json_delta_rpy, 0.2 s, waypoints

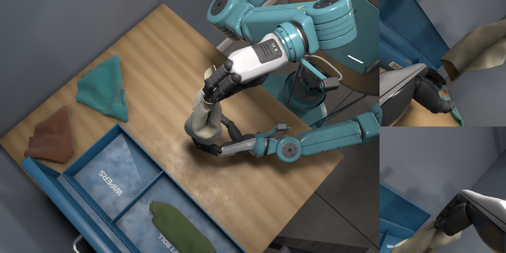R 532 -93 1256, 59 -25 -77, 71 -30 64, 0, tips 15 31 124, 18 45 123, 5 46 125. L 506 -119 990, 0 -100 7, -100 0 0, 46, tips 15 -17 124, 21 -77 126, 4 -78 125. Base. Camera 716 22 1773, -21 -20 -96, -70 72 1

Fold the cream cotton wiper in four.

{"right": {"position": {"x": -0.1, "y": 0.5, "z": 0.4}, "rotation": {"roll": -0.5, "pitch": -0.2, "yaw": -4.0}, "thumb": {"thumb_x": 2.1, "thumb_y": 17.3, "thumb_z": -5.6}, "index": {"index_x": 2.2, "index_y": -9.9, "index_z": -4.7}, "middle": {"middle_x": -0.6, "middle_y": -4.5, "middle_z": -2.4}}, "left": {"position": {"x": -0.1, "y": -3.5, "z": 0.0}, "grip": 0.49, "thumb": {"thumb_x": -0.6, "thumb_y": 0.6, "thumb_z": 0.0}, "index": {"index_x": 0.0, "index_y": -0.5, "index_z": 0.0}, "middle": {"middle_x": 0.0, "middle_y": 0.3, "middle_z": 0.0}}, "base": {"forward": 0.1, "left": 0.0, "turn_left": 0.0}}
